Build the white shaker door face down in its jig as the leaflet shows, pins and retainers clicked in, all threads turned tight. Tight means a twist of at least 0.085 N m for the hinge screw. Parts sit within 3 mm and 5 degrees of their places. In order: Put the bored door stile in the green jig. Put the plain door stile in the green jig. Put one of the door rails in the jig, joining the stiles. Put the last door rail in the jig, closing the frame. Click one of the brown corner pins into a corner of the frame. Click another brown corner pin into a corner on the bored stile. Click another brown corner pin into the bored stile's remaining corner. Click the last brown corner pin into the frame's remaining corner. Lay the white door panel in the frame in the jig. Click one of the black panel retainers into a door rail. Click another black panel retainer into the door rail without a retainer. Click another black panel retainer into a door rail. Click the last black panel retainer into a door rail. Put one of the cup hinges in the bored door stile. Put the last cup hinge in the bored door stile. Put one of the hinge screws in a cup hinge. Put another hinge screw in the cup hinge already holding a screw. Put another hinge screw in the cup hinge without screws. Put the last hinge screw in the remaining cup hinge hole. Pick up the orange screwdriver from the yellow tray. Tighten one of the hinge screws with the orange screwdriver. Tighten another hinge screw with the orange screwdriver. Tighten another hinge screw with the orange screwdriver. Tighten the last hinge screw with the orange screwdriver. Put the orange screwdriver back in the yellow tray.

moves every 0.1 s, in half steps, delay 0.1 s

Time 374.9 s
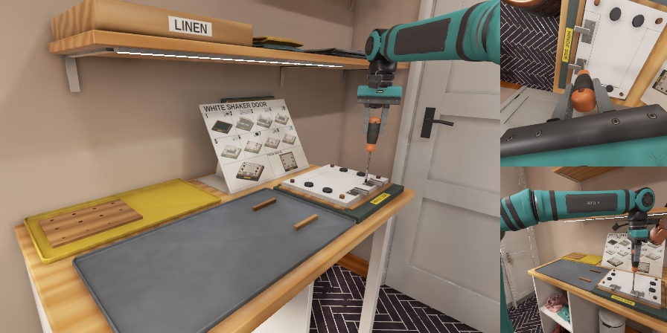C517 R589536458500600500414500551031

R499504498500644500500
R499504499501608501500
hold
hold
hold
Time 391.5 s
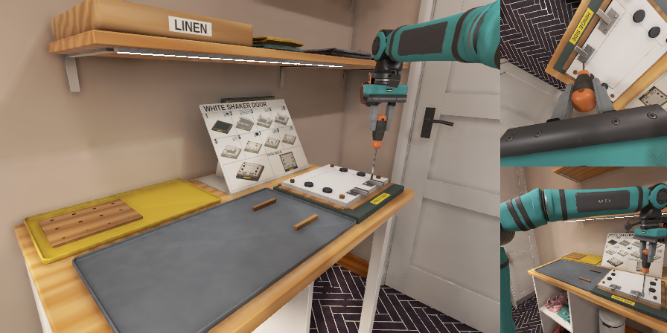C517 R596535466500600500401500516031

R498504498500654500500
R497504499500654500500
R499504498500654500500
R499504499500654500500
R498504499500654500500
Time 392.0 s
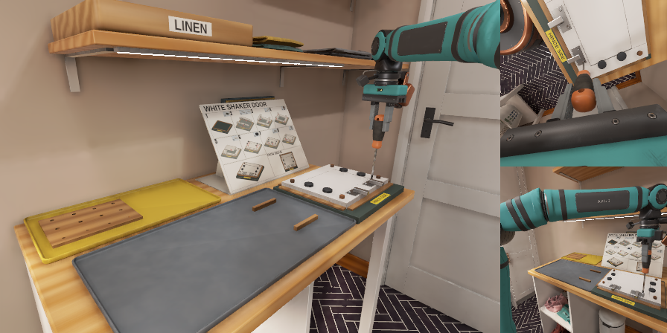C517 R596535466500600500463500593031

R500504500500656500500
R500504500500656500500
R500504500500656500500
R500504500500654500500
R500504500500650500500
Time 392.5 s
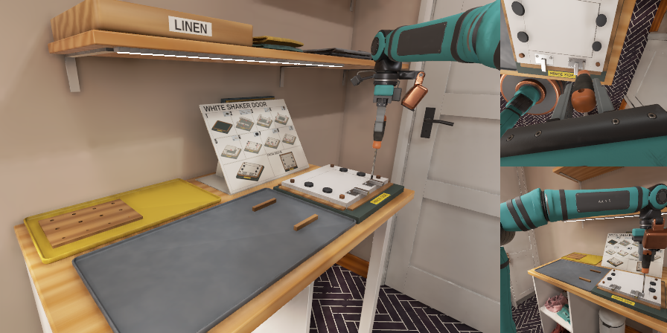C517 R596535466500600500561500579031

R500496500500614500500
R501490498500564500500
R501488498502488501500
R500490496502422501500
R500494496502378501500
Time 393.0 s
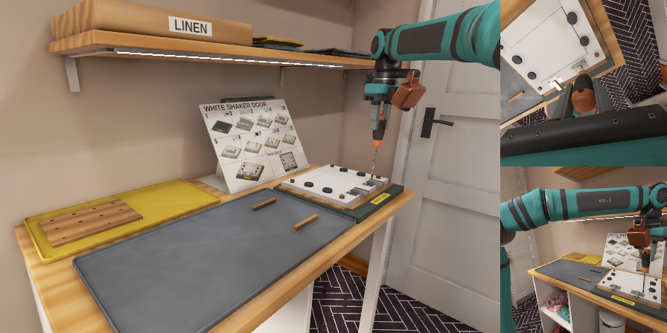C517 R596534466500600500584500555031

R499498497500356500500
R500500497500350500500
R500500497502348499500
R501500497502348499500
R501500496502348500500
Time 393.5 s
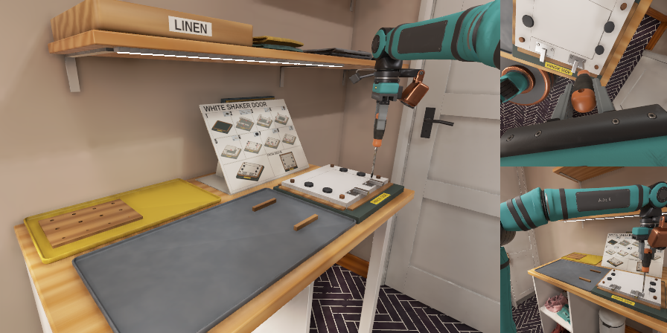C517 R596534466500600500501500600031

R500500498500346500500
R500500498500346500500
R501500498500346500500
R501500498500348500500
R500500497500348500500
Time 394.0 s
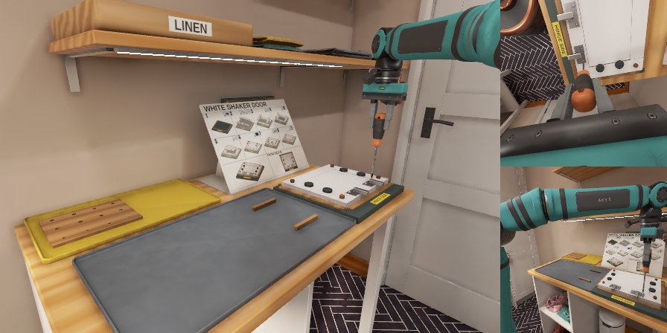C517 R596534466500600500415500552031

R501500497500346500500
R501500497501346502500
R502500498500346502500
R500498498500346502500
R500498500500346500500
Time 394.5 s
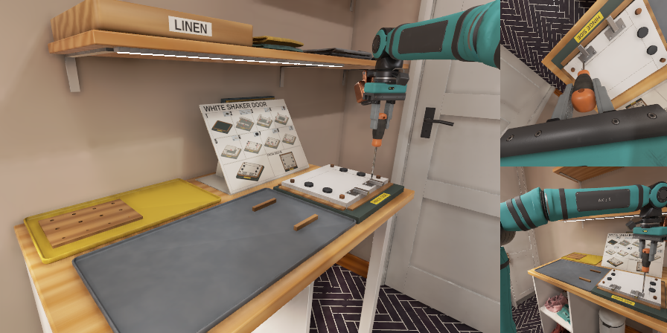C517 R596534466500600500411500454031

R498500499500346500500
R500500500500346500500
R499500498500346500500
R499500498500346500500
R499500498500350500500
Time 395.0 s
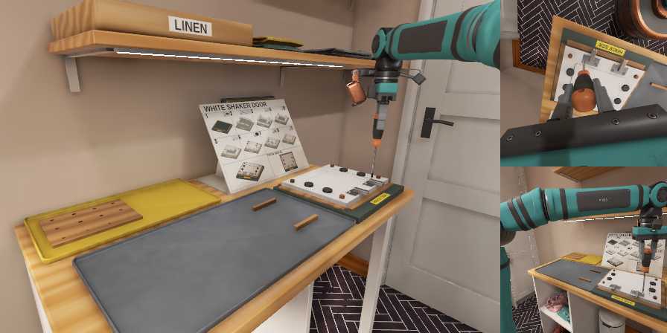C517 R596534466500600500495500400031

R500506498500384500500
R500512498500432500500
R501514498500506500500
R501510498500572500500
R501506498500620500500
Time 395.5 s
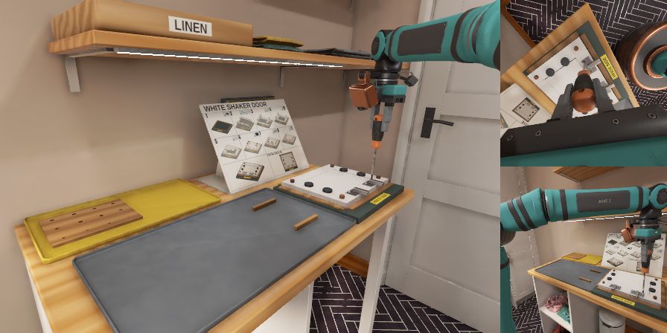C517 R596535466500600500531500405031

R501504498500642500500
R500504498500652500500
R500504496500654500500
R499504496500656500500
R500504496500654500500
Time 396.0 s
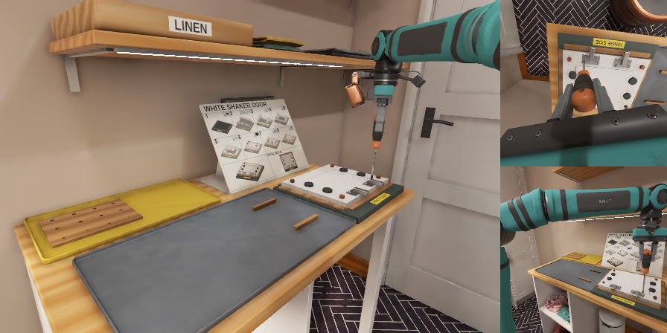C517 R596535466500600500438500421031

R500504497500654500500
R500504497500654500500
R499504497500656500500
R499504498500656500500
R498504498500656500500
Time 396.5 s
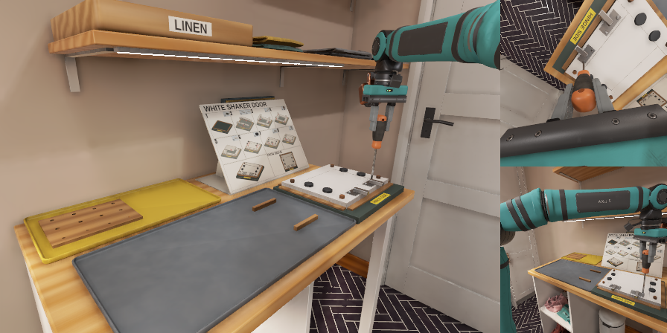C517 R596535466500600500401500512031

R498504498500656500500
R497504499500656500500
R499504498500656500500
R499504499500656500500
R498504499500654500500
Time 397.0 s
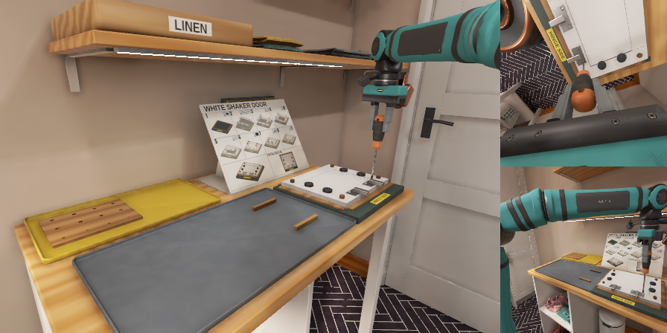C517 R596535466500600500460500592031

R498504499500654500500
R498504500500654500500
R500504500500656500500
R500504500500656500500
R500504500500654500500
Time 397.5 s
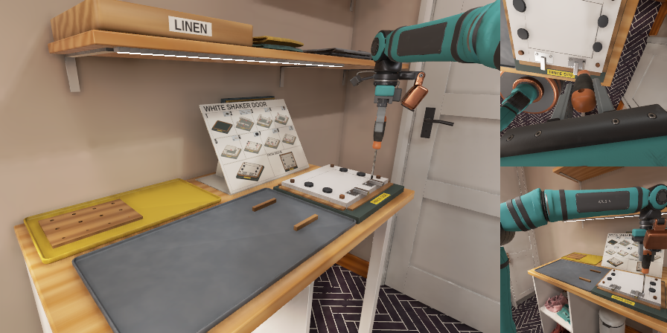C517 R596535466500600500558500582031

R499504498500622500500
R499504499500578500500
hold
R501504498
hold
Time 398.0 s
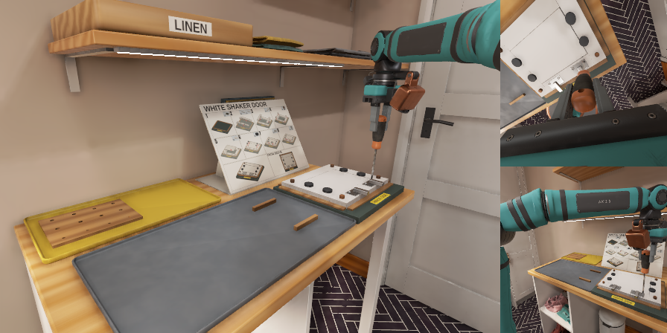C517 R596535466500600500591500541031

hold
R501496498
R499490497500494500500
R499488497500456500500
R499490497500410500500
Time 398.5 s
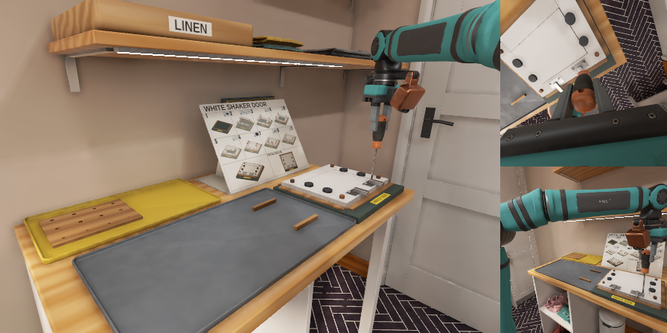C517 R596535466500600500590500544031

R499494497500372500500
R499498497500354500500
R500500497501348501500
R501500497503348501500
R501500497502348499500
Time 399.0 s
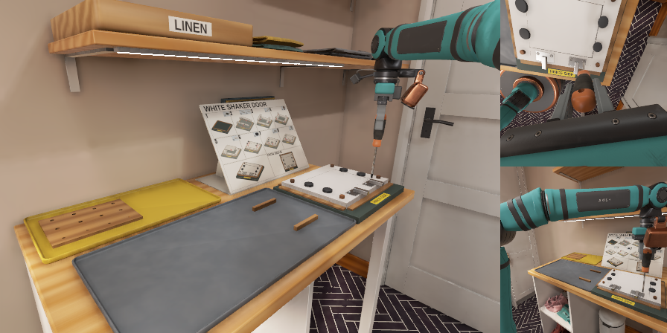C517 R596534466500600500519500598031

R501500496502348500500
R502500496500346500500
R501500496500346500500
R501500498500346500500
R501500498500346500500
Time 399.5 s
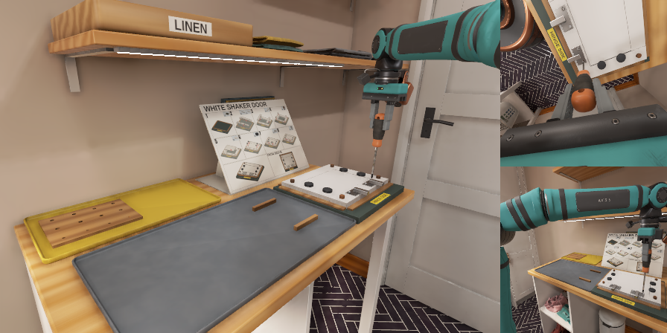C517 R596534466500600500426500567031

R501500499501346501500
R502500499501346502500
R501498497501346502500
R500498498500346500500
R500500498500346500500
